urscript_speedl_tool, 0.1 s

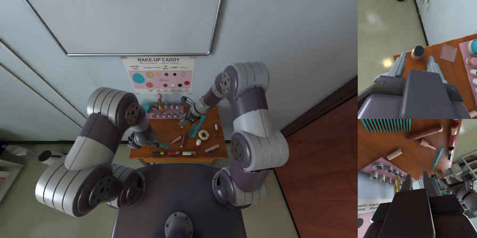R 17 645 397, -55 84 2, -24 -14 -96, 31. L -254 691 297, -54 80 26, 42 -1 91, 57. Base. Head 0 57. Camera 1546, 0 84 54, 100 0 0

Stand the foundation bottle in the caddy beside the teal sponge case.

speedl(in_tool([0.185, -0.059, -0.133, 0.20, 0.34, 0.29]), a=5) # right
rq_move(171) # right
speedl(in_tool([0.000, 0.000, 0.000, 0.00, 0.00, 0.00]), a=5) # left
rq_move(100) # left
set_base([0.000, 0.000, 0.00])
set_head([0.00, 0.00])
